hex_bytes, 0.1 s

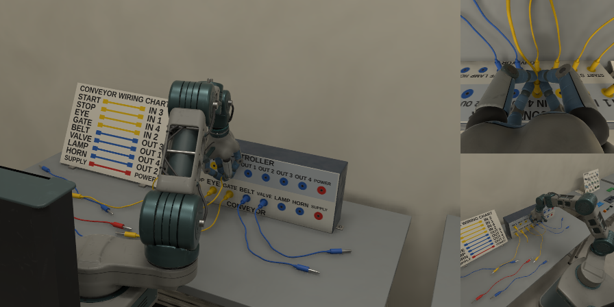R 11 686 1483, 12 96 27, -36 -21 91, 12, tips 0 -12 154, 13 0 154, 0 19 159, -20 0 160. Base. Camera 1625, 2 38 92, 100 -5 0

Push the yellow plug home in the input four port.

7E680D803800800800FFF8007F881181280082280080D8117FA800812800800800
